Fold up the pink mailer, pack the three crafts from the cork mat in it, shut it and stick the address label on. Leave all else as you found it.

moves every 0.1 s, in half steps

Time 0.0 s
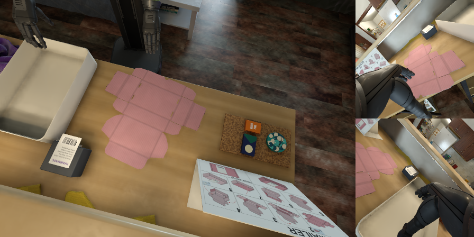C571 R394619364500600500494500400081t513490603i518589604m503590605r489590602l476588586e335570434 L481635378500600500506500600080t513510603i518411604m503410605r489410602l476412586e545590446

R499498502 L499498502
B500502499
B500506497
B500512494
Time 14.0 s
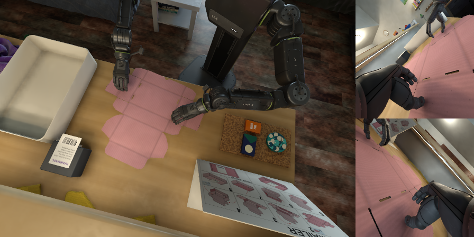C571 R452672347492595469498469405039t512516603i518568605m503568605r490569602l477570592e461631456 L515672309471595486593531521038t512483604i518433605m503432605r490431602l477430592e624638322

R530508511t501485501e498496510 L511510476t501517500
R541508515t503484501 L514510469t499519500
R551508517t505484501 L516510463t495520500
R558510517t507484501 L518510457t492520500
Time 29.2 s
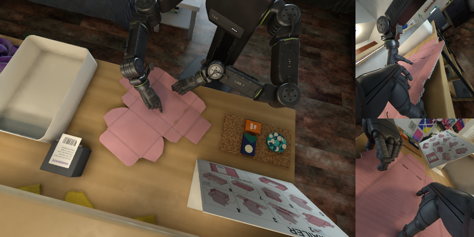C571 R486675325500600499566500425060t512489603i512588604m505536562r492534555l482533550e479631413 L516675344473596492592528525031t513491591i513430591m505464563r492466555l482467550e619642323

Rt503505502 L488462498495502519500
L488458491496504516500
Rt503506502i502498501 L483460487497506509500
L477460481499510504500
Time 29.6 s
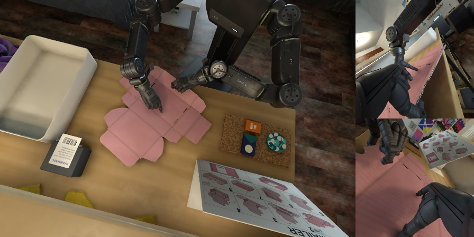C571 R486675325500600499566500425060t512489603i512588604m505536562r492534555l482533550e479631413 L514670343464593491590537523032t513492591i513430591m505464563r492466555l482467550e620642322

Rt504507502 L471462474500516500500
Ri503498501 L463468467502522494500
Rt504507502 L456476458502524490500e466442488
Rt504508502 L454488451501526485500
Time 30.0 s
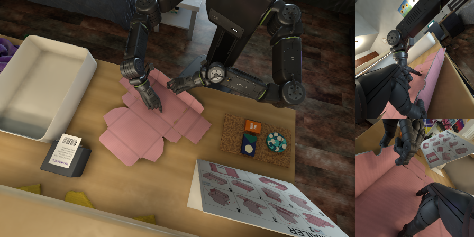C571 R486675325499600499566500425060t512490603i512588604m505536562r492534555l482533550e479631413 L509664338465593495593536512032t514492591i513430591m505464563r492466555l482467550e617635321

L457498448501526485500t498498499
Ri503497501 L462512446502526490500
Rt504507501 L469522446500526494500
Rt504506501 L477522458499520497500t496498499
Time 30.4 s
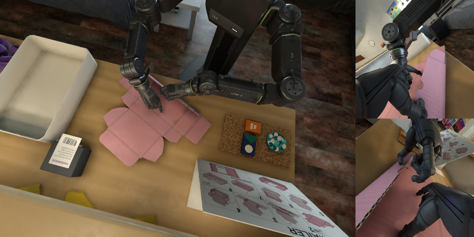C571 R486675325499600500566500425060t512490603i513589604m505536562r492534555l482533550e479631413 L502665330471596501596529498031t515491591i513430591m505464563r492466555l482467550e611629320

Rt504505501i503495502
L503496503499496502500t495499499
Ri502494503 L516480525499484504500
L529458532501482504500t494499499
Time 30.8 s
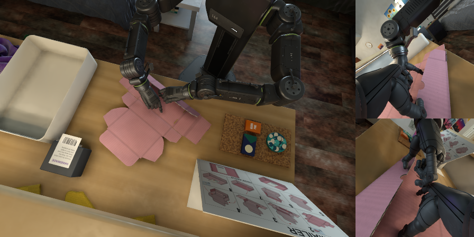C571 R486675325499600500566500425060t512490603i513589604m505536562r492534555l482533550e479631413 L502665329471596501596529497030t512490591i513430591m505464563r492466555l482467550e611628320

Ri502493503 L541442528499488502500
L563448508501494498500t498500499e559468496
L586468487500498494500t499501499e579468499
L605490470501498492500t502502500
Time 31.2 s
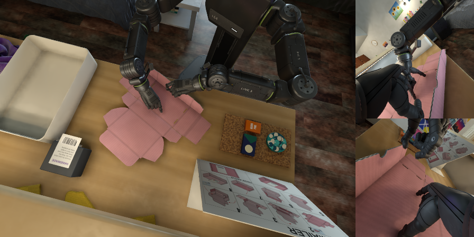C571 R486675325499600500566500425060t512490603i513589604m505536562r492534555l482533550e479631413 L511657332470596499595530503029t509489590i513430591m505464563r492466555l482467550e620624319

Ri502493503 L610500461501500492500t503502501
L603502463501500492500
Ri502492503 L591502467501500492500
Rt504505501 L563502478
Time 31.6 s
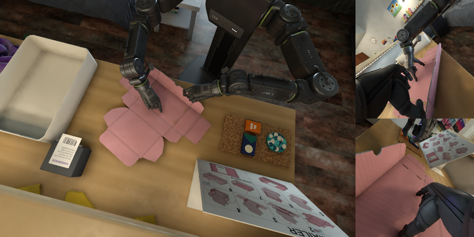C571 R486675325499600500566500425060t512490603i513588604m505536562r492534555l482533550e479631413 L529657326474597499597526503031t512491591i513430591m505464563r492466555l482467550e637623321

L533502486
hold
hold
Ri502492503
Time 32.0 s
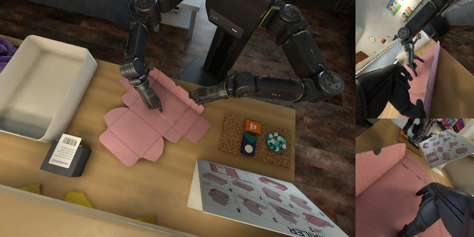C571 R486675325499600500566500425060t512490603i513588604m505536562r492534555l482533550e479631413 L534657324476597499597524503031t512491591i513430591m505464563r492466555l482467550e641622323

L500502500
L503524503
Ri501492503 L504554506
L501572498500502500500
L493570485500504500500
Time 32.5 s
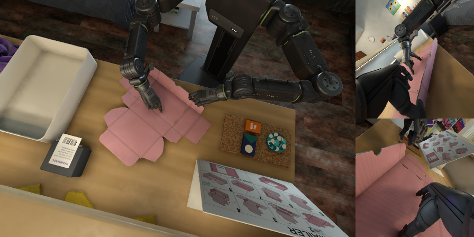C571 R486675325500600499566500425060t512490603i513588604m505536562r492534555l482533550e479631413 L534664324476597499597524503031t512491591i513430591m505464563r492466555l482467550e641625323

L481550465500508500500
L467528450500512500500e461508490
L452510444500512500500e445500486
L442502449500510500500
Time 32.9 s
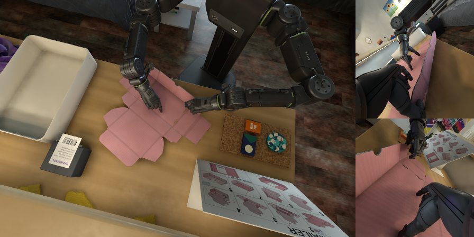C571 R486675325500600499566500425060t512490603i513588604m505536562r492534555l482533550e479631413 L530670317476597501597524497031t513491591i513430591m505464563r492466555l482467550e636627322

Ri501491503 L434494470500514500500
L430486494500524500500
L433480520500532500500
Ri502491503 L441478540500536500500t499499499
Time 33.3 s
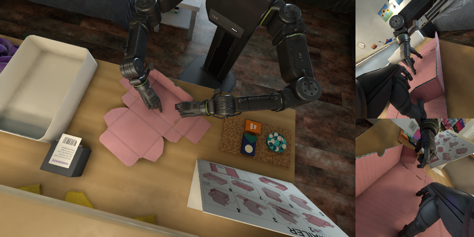C571 R486675325500600499566500425060t512490603i513587604m505536562r492534555l482533550e479631413 L519669315476597504596524485032t513491591i513430591m505464563r492466555l482467550e623628320

L453484558500538500500
L466492569500538500500t499499499
L483498575500532500500
L496500575500524500500e489502500
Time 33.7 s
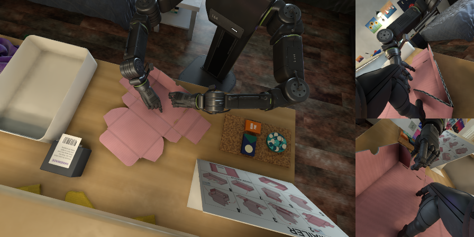C571 R486675325500600499566500425060t513490603i513587604m505536562r492534555l482533550e479631413 L512667324478597508591524467031t512490591i513430591m505464563r492466555l482467550e615630320

L503500556500514500500t501500500e498496499
Lt501498500i500501500
L497500490500498500500t502495500i501505500
L495496462500492500500
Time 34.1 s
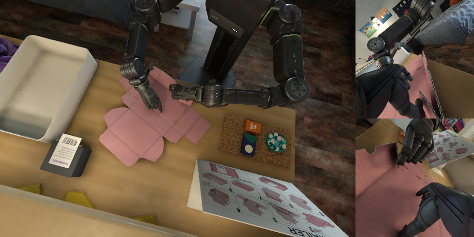C571 R486675325500600499566500425060t513490603i513587604m505536562r492534555l482533550e479631413 L513666332478597510588524459028t512489591i513432592m505464563r492466555l482467550e615629320

L494474451t502495500i501505500
Rt504505500 L498450459i500504500
L503436452494500504500
Ri501491503 L510442431486502508500t500498499i500504499m500500499r500500499l500500499
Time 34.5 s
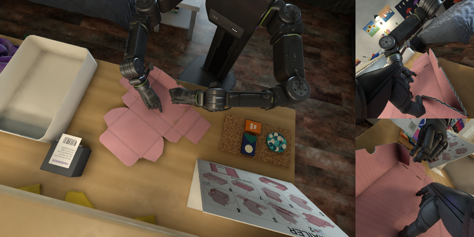C571 R486675325500600499566500425060t512489603i513587604m505536562r492534555l482533550e479631413 L512661325478597509589524462021t514484591i514437592m505464563r492466555l482467550e615627320

L515456407478504513500t500491497i501510496m500500497r500500498l501500498
Rt503506501 L516472391473504516500t501485495i503516493r500500497e507492498
Rt504506502 L510496385473504516500t500502501i499497501m500500501r500500501l500500501
Rt505507502 L500520385474502514500m500500502
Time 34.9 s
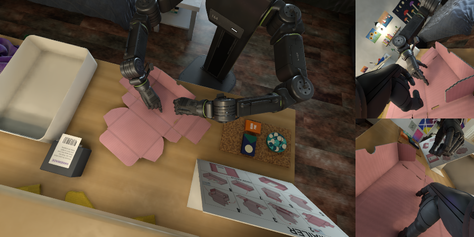C571 R486675325499600499566500425060t512489602i513587604m505536562r492534555l482533550e479631413 L514654307469595496586526456005t514474588i516449587m505464560r492466554l482467549e616626319

Rt504507501 L489544390477500511500
Rt504506500 L483558396478498509500
L481560406479498510500
L482556417482498508500
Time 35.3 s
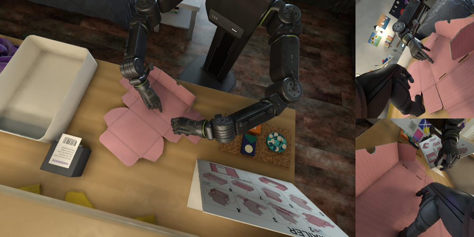C571 R486675325499600499566500425060t512489602i513587604m505536562r492534555l482533550e479631413 L512661288463592484584526453019t513483591i514439591m505464562r492466555l482467550e609631321

Rt504506501 L487540442487498506500
hold
Ri501492502 L496510492
hold
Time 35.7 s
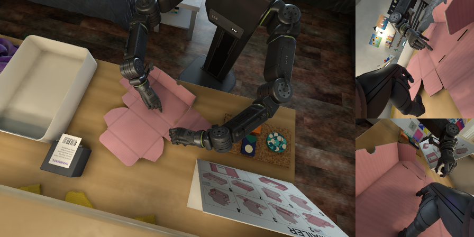C571 R486675325500600499566500425060t513489602i513587604m505536562r492534555l482533550e479631413 L511666281461590479584526452019t513483591i514439591m505464562r492466555l482467550e604633322

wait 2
Rt504507502
hold
Ri502494501
hold
Rt504508502i502495501
Ri502496501
Ri502497501
hold
Ri502498500
Ri501498500
Rt503506501i501499500
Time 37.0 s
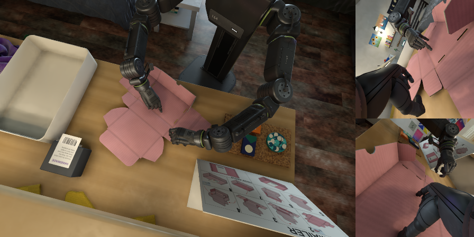C571 R486675325499600500566500425060t512489602i513587604m505536562r492534555l482533550e479631413 L511666281461590479584526452019t513483591i514439591m505464562r492466556l482467550e604634322

hold
Rt504506501
Ri502499500
Ri502500500
hold
Ri501500500 L499502502
hold
Ri501500499
L498504499
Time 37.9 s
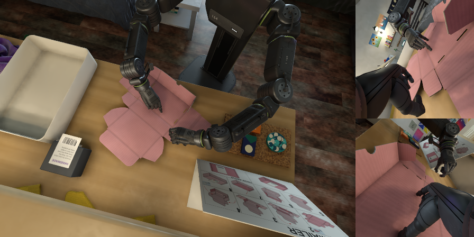C571 R486675325499600500566501425060t513490602i513588604m505536562r492534555l482533550e479631413 L511667281461590479584526452019t513483591i514439591m505464562r492466555l482467550e604634322

L497520501
Ri502501499 L497538503
L496552505e493522506
L494554504e493520508
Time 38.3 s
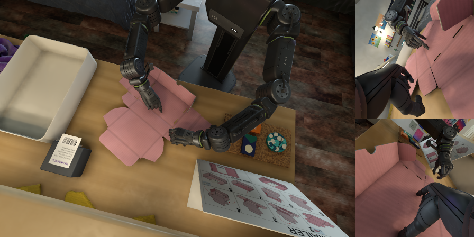C571 R486675325499600500566501425060t513490602i513588604m505536562r492534555l482533550e479631413 L510671281461590479584526452019t513483591i514439591m505464562r492466555l482467550e604636322

Ri501501499 L493544506
L491528507
L488514509
Ri501502499 L488504510
